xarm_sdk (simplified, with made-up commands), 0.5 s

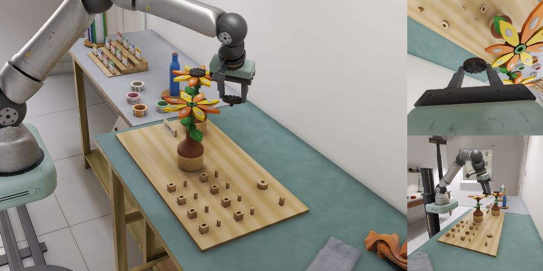R 602 -229 264, 26 23 -94, -66 76 0, 52. Base. Camera -49 -1157 816, 44 73 -52, 87 -49 5
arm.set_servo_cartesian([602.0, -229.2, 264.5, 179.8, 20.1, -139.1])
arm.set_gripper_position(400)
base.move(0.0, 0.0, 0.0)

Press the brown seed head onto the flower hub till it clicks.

arm.set_servo_cartesian([522.3, -162.4, 277.2, 179.3, 30.1, -157.1])
arm.set_gripper_position(323)
